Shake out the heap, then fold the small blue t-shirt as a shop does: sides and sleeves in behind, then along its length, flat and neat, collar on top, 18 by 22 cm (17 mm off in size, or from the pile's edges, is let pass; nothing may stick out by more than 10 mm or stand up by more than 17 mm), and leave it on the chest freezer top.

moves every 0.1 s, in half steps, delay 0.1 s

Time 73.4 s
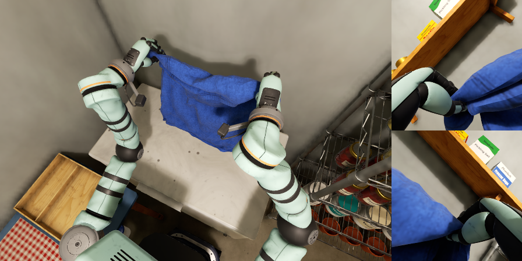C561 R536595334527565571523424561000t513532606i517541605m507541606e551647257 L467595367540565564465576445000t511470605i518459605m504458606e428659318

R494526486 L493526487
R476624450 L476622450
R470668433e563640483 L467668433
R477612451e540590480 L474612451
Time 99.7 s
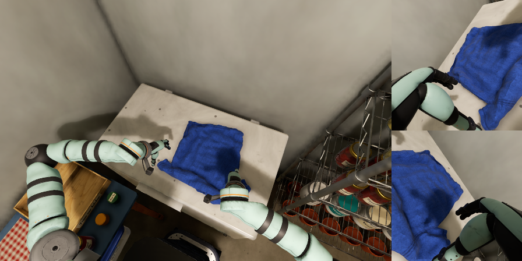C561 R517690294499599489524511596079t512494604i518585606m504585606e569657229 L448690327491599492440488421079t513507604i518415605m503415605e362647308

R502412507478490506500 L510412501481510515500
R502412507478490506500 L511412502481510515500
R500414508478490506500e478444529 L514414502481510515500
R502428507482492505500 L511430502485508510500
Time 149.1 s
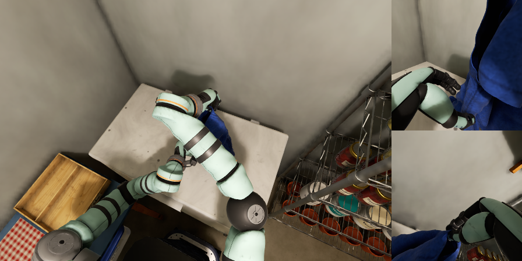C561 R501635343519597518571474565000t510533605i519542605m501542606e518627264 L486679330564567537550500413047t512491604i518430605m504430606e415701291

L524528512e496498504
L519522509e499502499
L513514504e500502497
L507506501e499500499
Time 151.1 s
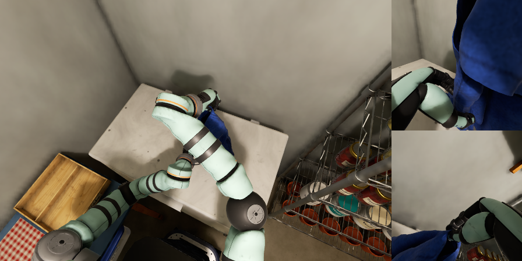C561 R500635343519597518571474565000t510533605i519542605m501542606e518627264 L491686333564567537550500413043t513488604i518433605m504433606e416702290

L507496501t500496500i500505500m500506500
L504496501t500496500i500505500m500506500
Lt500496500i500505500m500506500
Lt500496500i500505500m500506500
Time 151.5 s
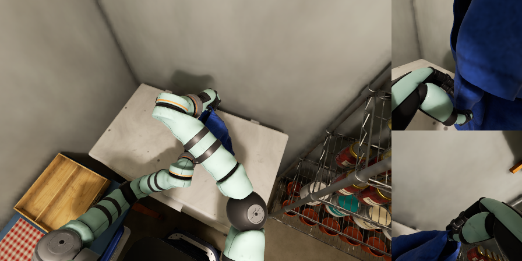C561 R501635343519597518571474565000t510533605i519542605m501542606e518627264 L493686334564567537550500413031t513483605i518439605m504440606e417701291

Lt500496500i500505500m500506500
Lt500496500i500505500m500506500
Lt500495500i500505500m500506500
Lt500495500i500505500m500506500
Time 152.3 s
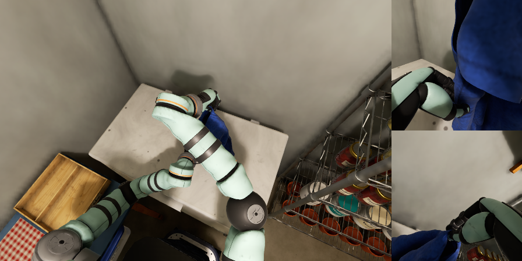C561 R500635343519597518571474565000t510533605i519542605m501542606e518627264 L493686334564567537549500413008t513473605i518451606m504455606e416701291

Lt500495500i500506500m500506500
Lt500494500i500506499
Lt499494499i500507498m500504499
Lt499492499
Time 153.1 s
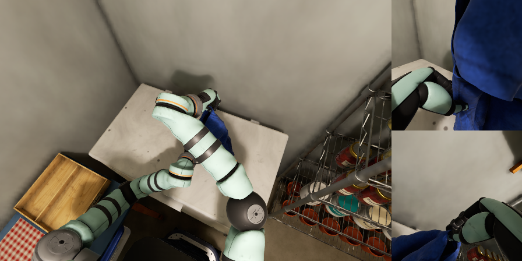C561 R500635343519597518571474565000t510533605i519542605m501542606e518627264 L493686334565567537549500413000t512469605i518457606m503460606e416701291

hold
hold
hold
hold
hold
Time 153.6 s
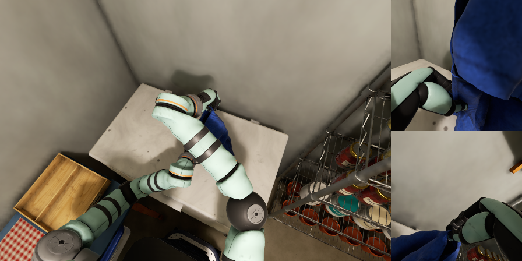C561 R500635343519597518571474565000t510533605i519542605m501542606e518627264 L493686334564567537550500413000t512469605i518457606m502461606e416701291

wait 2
R501496496
R503490494500498500500 L496490499503504503500
R508484491501496499500 L490482502504508507500
R514478488501492499500 L486474506506512511500
R517474485503490500500 L485466508509514514500
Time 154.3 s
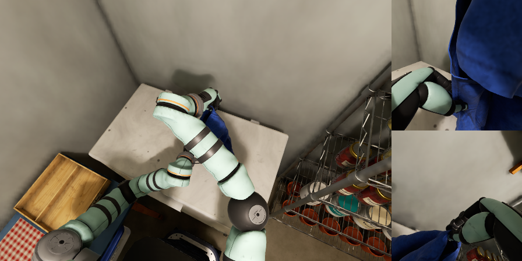C561 R501634342519596518570473566000t510533605i519542605m501542606e519626264 L491684335564568536547503412000t512469605i518457606m502461606e415700292

R519472485504490498500 L483462509510516515500e478472532
R519472485503490497500 L483460509510518515500
R518474484501488499500 L480458509509516514500
R518478484503488500500 L479458511509516514500
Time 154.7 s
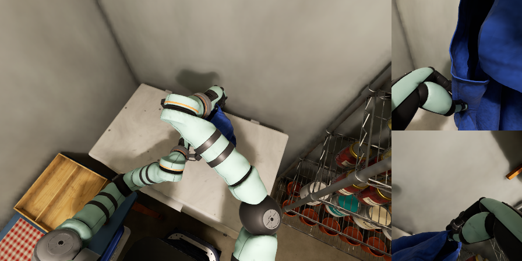C561 R506628340519596522564471571000t510533605i519542605m501542606e526625262 L488677337560573533535514407000t512469605i518457606m502461606e411695298

R521480484504490498500 L479456511510516515500
R522482485503490497500 L479454511510516515500e477464530
R522482482501490499500 L479452513509518517500
R521482481503490500500 L479450513509518514500
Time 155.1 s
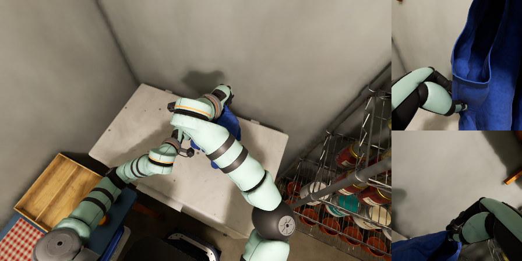C561 R510625338518595526557469576000t510533605i519542605m501542606e532625259 L483669340555577532521523405000t512468605i518457606m502461606e407689303

R521484481504488498500 L478450512509516514500
R519486480503488497500 L479448511510516515500
R518488481501490499500 L482446510510516515500
R515490484501490499500 L483446512509516514500
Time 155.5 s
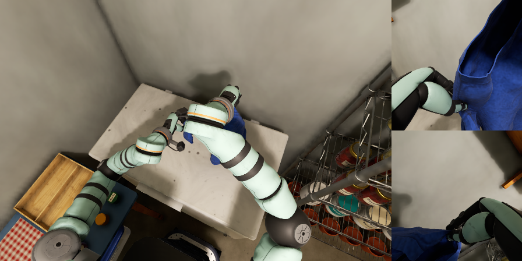C561 R515622335516594529550466580000t510533605i519542605m501542606e540627256 L478658343550581530505532405000t512468605i518458606m502461606e403681309

R512490484503490497500 L486446512509516514500
R512490484504490498500 L488444510509518517500
R512492484503490500500 L486442509509518517500
R512492484501488499500 L489442509509516514500
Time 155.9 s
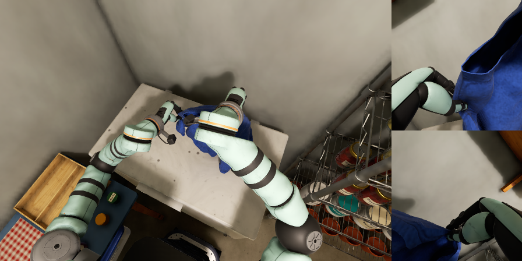C561 R518620332515593533543464583000t510533605i519542605m501542606e545628253 L475647346544585529489537408000t512468605i518458606m502462605e400671313

R509492484503488497500 L490442507510516512500
R507492487504490498500 L492442506509516514500
R505490489503490500500 L495444506510516515500
R505490489501490499500 L495446506510516515500
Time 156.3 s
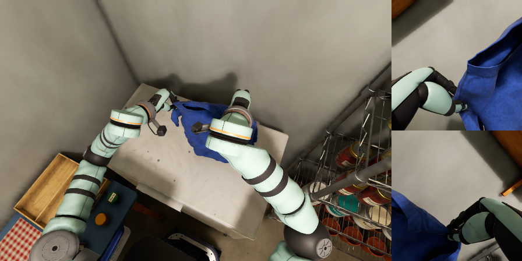C561 R520619330514592536536461585000t510533605i519542605m501542606e549630250 L472635348538588530473541413000t512468605i518458606m502462605e400661316

R504490490503488497500 L494446503509516514500
R501488490504488498500 L496446502509518514500
R501486490503490500500 L497448503510518515500
R503486491501490499500 L499450501509516514500
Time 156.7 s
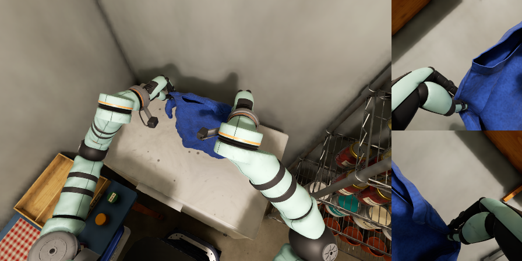C561 R521617328511591539528459587000t510533605i519542605m501542606e552631249 L471623350531590531457543420000t512468605i518457606m502462605e401651317

R501490493501492499500 L500460500507512510500
R500492494501494499500 L500470500506508508500
R498494496 L499482499504504504500
hold
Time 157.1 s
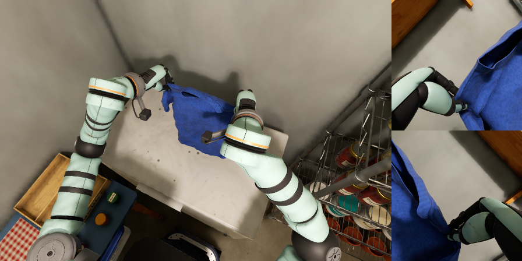C561 R521615327510591541522458588000t510533605i519542605m501542606e553632248 L471615351526591533446542427000t513468605i518457606m502462605e402644317

hold
hold
hold
hold
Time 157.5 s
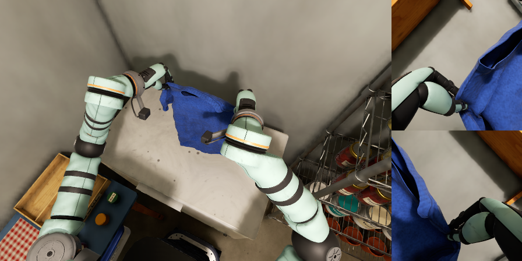C561 R521615327510591541522458588000t510533605i519542605m501542606e553632248 L471615351526590534446543428000t513468605i518457606m502462605e402644317

hold
hold
hold
hold
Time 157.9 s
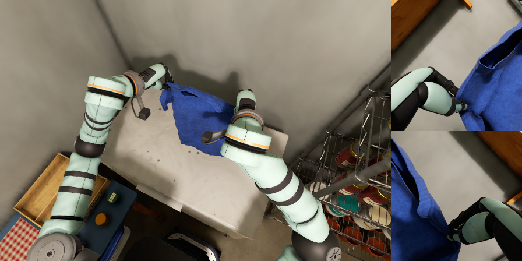C561 R521615327510591541522458588000t510533605i519542605m501542606e553632248 L471615351526590534446543428000t513468605i518457606m502462605e402644317

hold
hold
hold
hold
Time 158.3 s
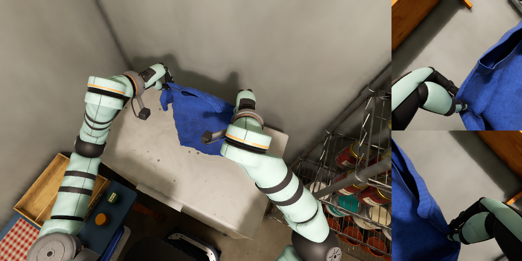C561 R521615327510591541522458588000t510533605i519542605m501542606e553632248 L471615351526590534446543428000t513468605i518457606m502462605e402644317

hold
hold
hold
hold
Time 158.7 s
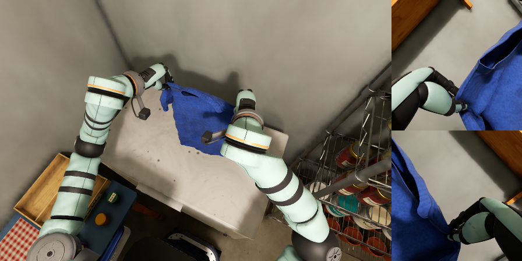C561 R521615327510591541522458588000t510533605i519542605m501542606e553632248 L471615351526590534446543428000t513468605i518457606m502462605e402644317

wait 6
R500496494506502497500 L498496496504498498500
R500496494511506497500 L496496496508494494500
R503498494515512495500 L496498496512490490500
R503498491520514494500 L494498497517486488500
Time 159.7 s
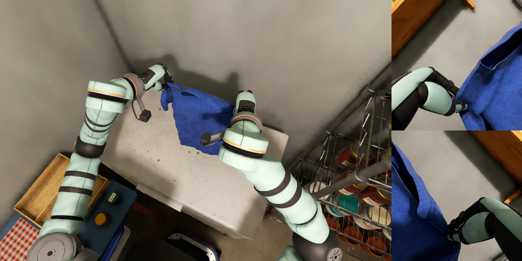C561 R521615327512588546524453585000t510533605i519542605m501542606e554633247 L471615351527588539449548428000t513468605i518457606m502462605e402645317

R501500493517512494500 L494498497515488490500
R503498494511510497500 L496498496510492493500
R501496496506506497500 L497498497506494497500
hold
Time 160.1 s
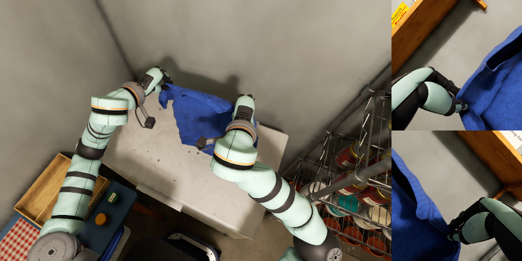C561 R522615327519582554529443577000t510533605i519542605m501542606e555635247 L470615351529582549458557429000t513468605i518457606m502462605e400649317

R500498497500500500500 L498496496
hold
hold
R513418524 L512418525
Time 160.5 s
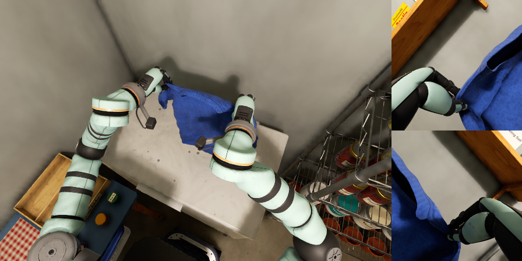C561 R522615327520582554529443577000t510533605i519542605m501542606e555635247 L470615351529582550459558429000t513468605i518457606m502462605e400649317

R528340551 L527340553
R530316556 L529316557
R521376533 L517374535
R506454505 L503452506
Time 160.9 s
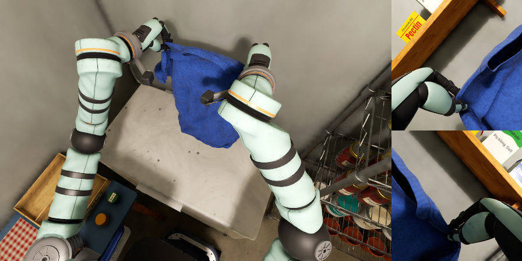C561 R527586337519583552530444578000t510533605i519542605m501542606e542617251 L475585362528583549458556429000t513468605i518457606m502462605e412626314

R491550478 L488550478
R479634453 L475634454
R470674441e585616471 L471674443
R476634453e556580473 L476634453
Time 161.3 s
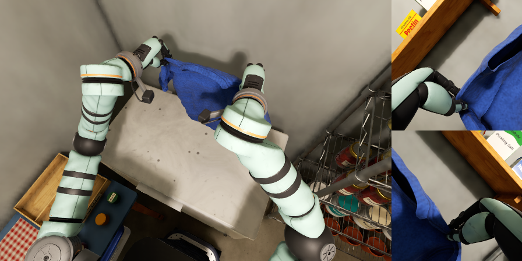C561 R524603331520582554529442576000t510533605i519542605m501542606e547624250 L472602356529581551459558430000t513468605i518457606m502462605e408635316

R488558472e524540487 L485556472
R504462504 L502460504
R521372536 L520372538
R531324554 L529324557
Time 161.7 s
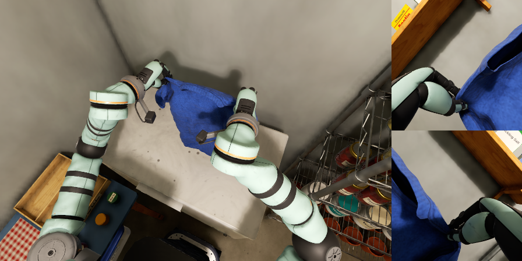C561 R523607330520582554529443577000t510533605i519542605m501542606e553632247 L471607354529582550459558429000t513468605i518457606m502462605e402646317

R527348547 L524348547
R512422519 L509420520
R497512489 L494510489
R482604461 L480604462
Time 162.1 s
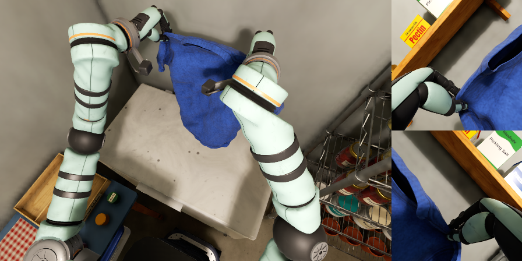C561 R527584337519583553529444577000t510533605i519542605m501542606e538612251 L475583362529582549459557429000t513468605i518457606m502462605e414621311

R473664444e587620478 L471664446
R473660444e570606472 L471658446
R482590464e532554483 L482588464
R497500492 L495500490
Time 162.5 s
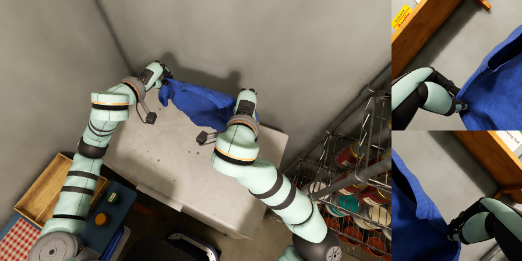C561 R523614328520582554529442576000t510533605i519542605m501542606e554633247 L470614353529581551459558430000t513468605i518457606m502462605e402647317

R513404524 L512404525
R527342550 L526340552
R531330554 L529328554
R519392532 L517390532
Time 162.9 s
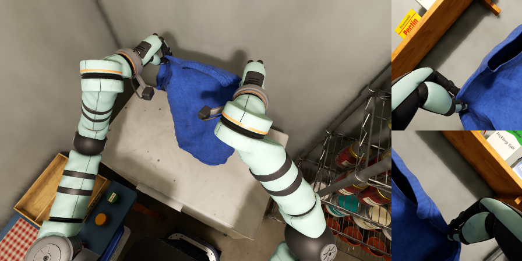C561 R526592335519583553529444577000t510533605i519542605m501542606e547622250 L474591360529582549459557429000t513468605i518457606m502462605e409633315

R503472503 L501470501
R488568472 L485568472
R476646447 L473646450
R471676440e581620472 L470674441
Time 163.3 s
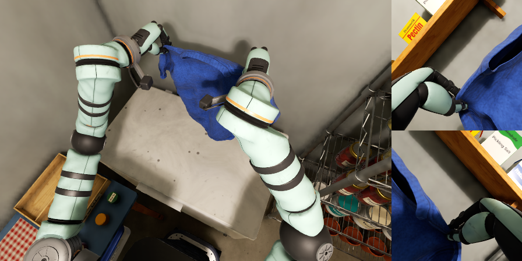C561 R525594334520582554529443577000t510533605i519542605m501542606e543618251 L473594358529581550459558430000t513468605i518457606m502462605e411628314

R479620455 L477620457
R489544476 L489544476
hold
hold
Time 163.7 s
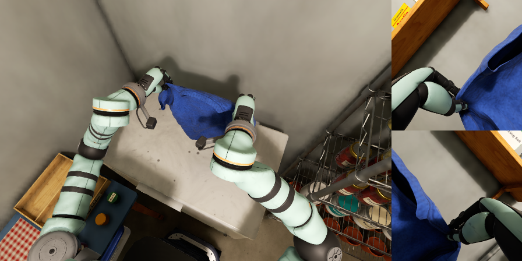C561 R522615327520582554529442576000t510533605i519542605m501542606e555635247 L470615351529581550459558430000t513468605i518457606m502462605e401650317

hold
hold
hold
R500498497
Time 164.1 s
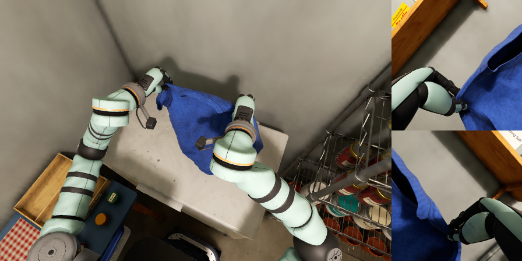C561 R522615327520582554529443577000t510533605i519542605m501542606e555635247 L470615352529582550459558429000t513468605i518457606m502462605e401650317

hold
hold
hold
hold
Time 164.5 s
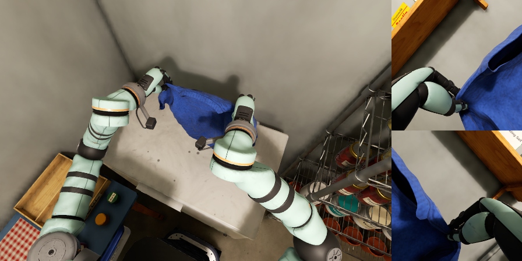C561 R522615327520582554529443577000t510533605i519542605m501542606e555635247 L470615351529582550459558429000t513468605i518457606m502462605e401649317

hold
hold
hold
hold
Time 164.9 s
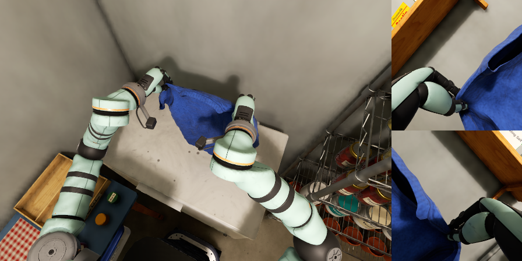C561 R522615327520582554529443577000t510533605i519542605m501542606e555635247 L470615351529582550459558429000t513468605i518457606m502462605e401650317

hold
hold
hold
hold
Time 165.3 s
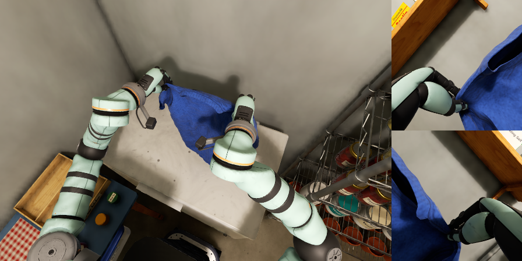C561 R522615327520582554529443577000t510533605i519542605m501542606e555635247 L470615351529582550459558429000t513468605i518457606m502462605e401650317

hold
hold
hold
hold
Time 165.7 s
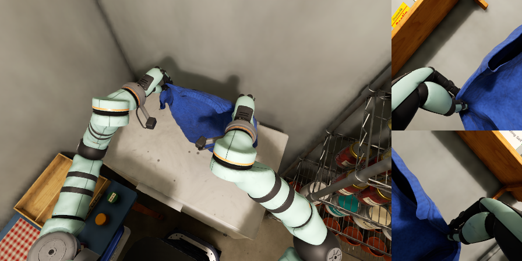C561 R522615327520582554529443577000t510533605i519542605m501542606e555635247 L470615351529582550459558429000t513468605i518457606m502462605e401650317

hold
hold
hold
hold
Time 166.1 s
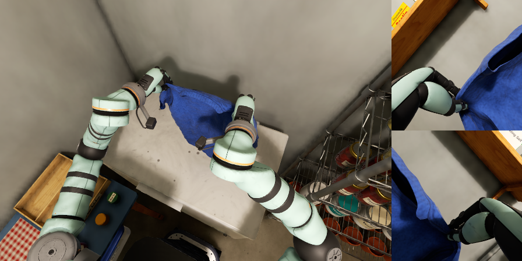C561 R522615327520582554529443577000t510533605i519542605m501542606e555635247 L470615351529582550459558429000t513468605i518457606m502462605e401650317

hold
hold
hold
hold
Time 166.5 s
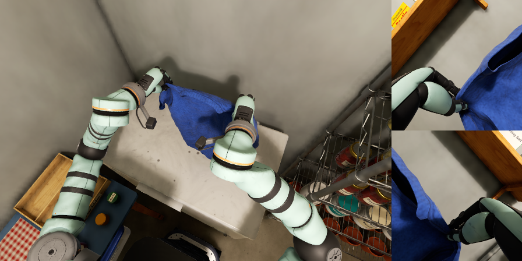C561 R522615327520582554529443577000t510533605i519542605m501542606e555635247 L470615351529582550459558429000t513468605i518457606m502462605e401650317

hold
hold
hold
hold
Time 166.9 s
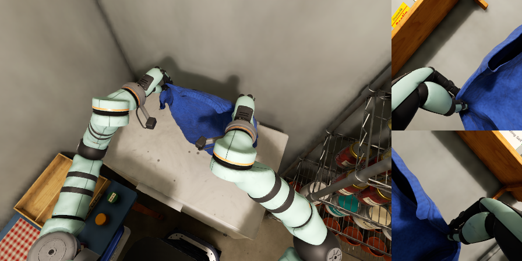C561 R522615327520582554529443577000t510533605i519542605m501542606e555635247 L470615351529582550459558429000t513468605i518457606m502462605e401650317

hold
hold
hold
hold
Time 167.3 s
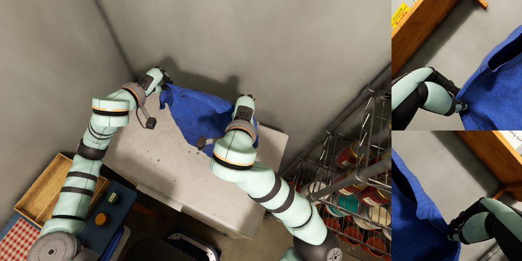C561 R522615327520582554529443577000t510533605i519542605m501542606e555635247 L470615351529582550459558429000t513468605i518457606m502462605e401650317

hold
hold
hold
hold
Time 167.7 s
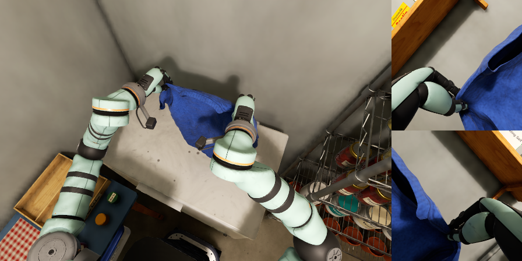C561 R522615327520582554529443577000t510533605i519542605m501542606e555635247 L470615351529582550459558429000t513468605i518457606m502462605e401650317

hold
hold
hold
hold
